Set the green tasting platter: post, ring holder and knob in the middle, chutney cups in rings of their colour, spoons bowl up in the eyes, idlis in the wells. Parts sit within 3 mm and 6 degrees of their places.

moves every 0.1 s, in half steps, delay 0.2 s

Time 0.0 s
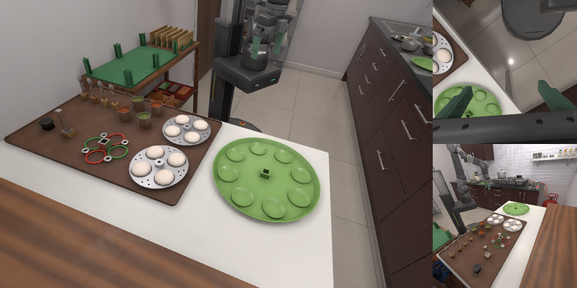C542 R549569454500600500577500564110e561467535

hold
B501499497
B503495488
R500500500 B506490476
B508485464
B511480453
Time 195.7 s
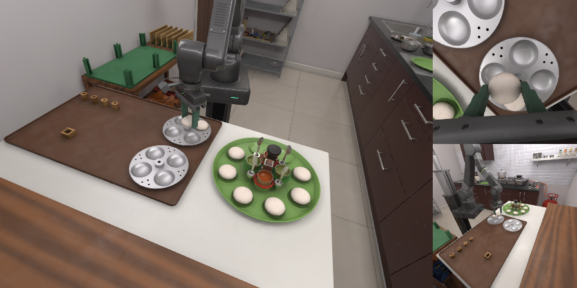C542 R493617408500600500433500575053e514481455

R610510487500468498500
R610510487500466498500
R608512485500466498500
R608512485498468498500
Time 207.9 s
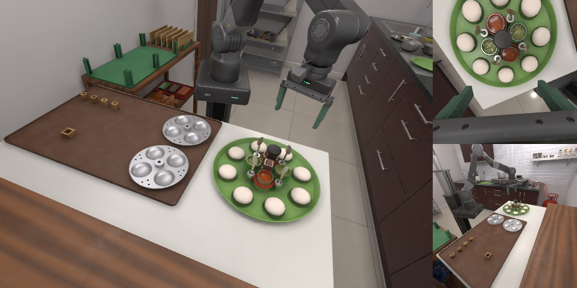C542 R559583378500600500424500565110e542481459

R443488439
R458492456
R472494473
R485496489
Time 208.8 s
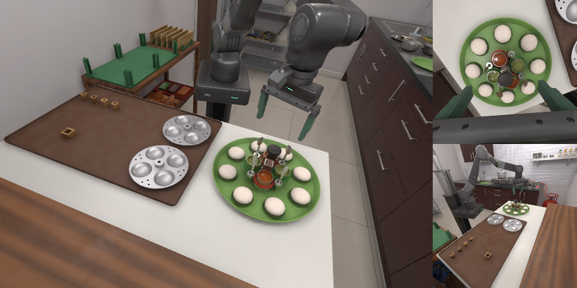C542 R548581364500600500424500565110e538486449

R496518518500510500460
R495538536500520500460
R491556551500530500500
R491568559500536500460
R491570559500536500460
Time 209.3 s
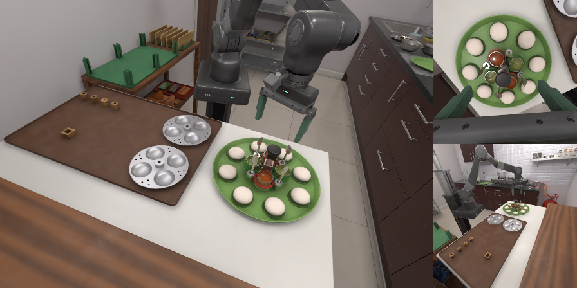C542 R547587369500600500432500573091e538485451

R493564554500532500460
R496548542500524500460
R498530528500516500460
R499514514500508500473
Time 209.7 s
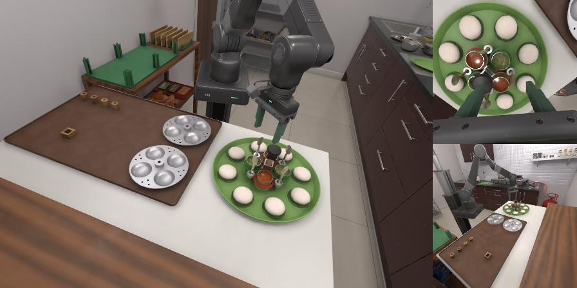C542 R545602381500600500452500588064e539484452

hold
hold
hold
hold
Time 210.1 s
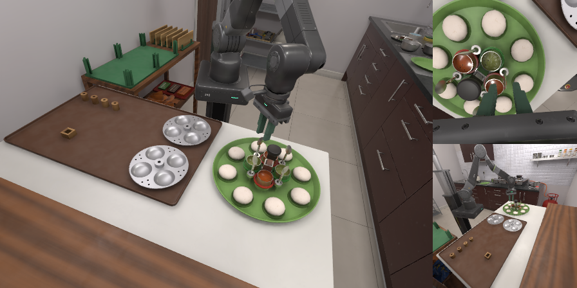C542 R545605383500600500457500590026e539484452

hold
R498534502
R498568502
R500576502
R500558502
R500532504
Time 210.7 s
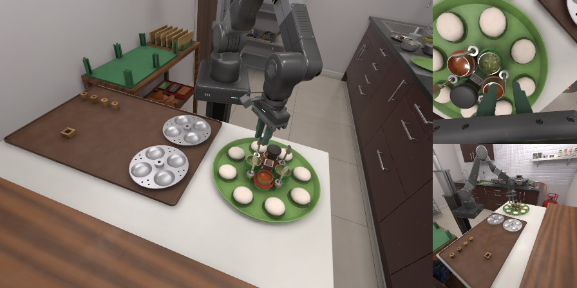C542 R545614383500600500456500590026e541489446

hold
R498498502
R498498500500500500474
hold
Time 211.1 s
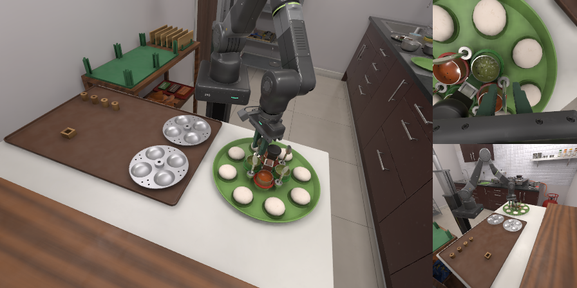C542 R545620383500600500456500590026e542491444

hold
hold
hold
hold
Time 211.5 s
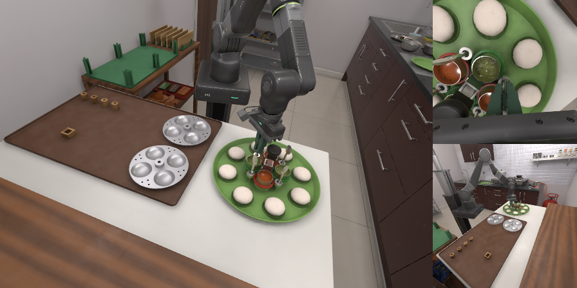C542 R545620383500600500456500590006e542491443

R500498502
hold
hold
R500496502
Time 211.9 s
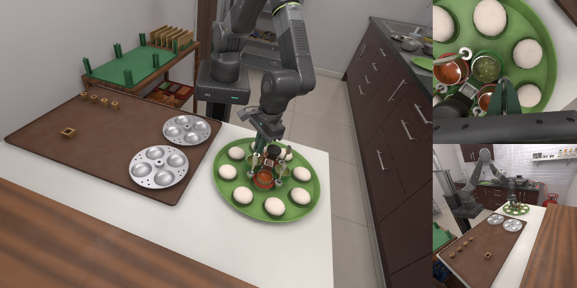C542 R545620383500600500456500590005e542491443

R500494502
R500496500
R500498498
R500498496
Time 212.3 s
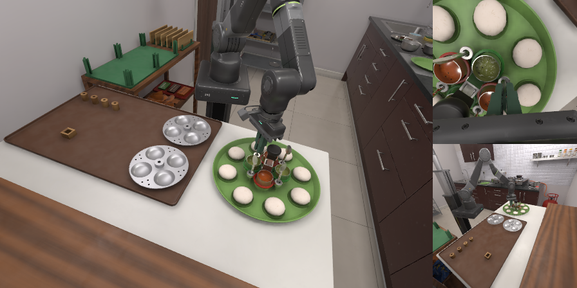C542 R545620383500600500456500590005e542491444

hold
R500498500
hold
R500498504
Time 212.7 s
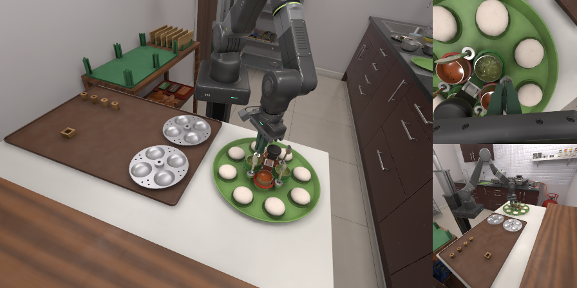C542 R546619382500600500456500590005e542491443

R497500506
hold
R498502502
hold
